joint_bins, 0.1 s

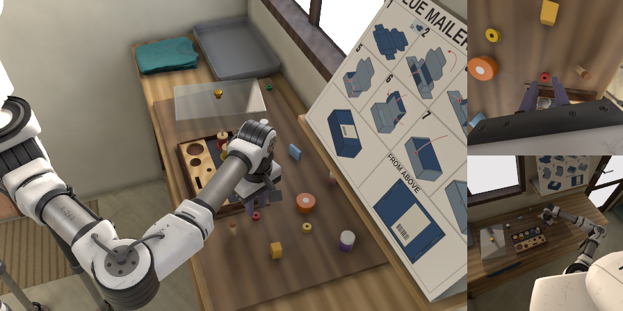R joints 48 88 -88 108 -92 92 111, 717 56 61, 0 1 -100, -77 -64 -1, 29. Torso joints 603. Base. Camera 700 -580 877, -3 70 -71, 100 2 -3

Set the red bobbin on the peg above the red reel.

128 128 127 128 127 128 129 67 128 128 128 128
